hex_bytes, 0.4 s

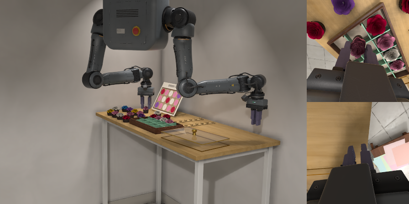R 523 413 1889, 0 100 0, 67 0 -74, 16. L -40 417 2320, 0 100 0, 97 0 -24, 33. Base. Camera 1299, 0 16 99, 100 -1 0

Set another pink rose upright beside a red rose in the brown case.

800800800800800800D487FE8048678127FA7FFAEF800800800
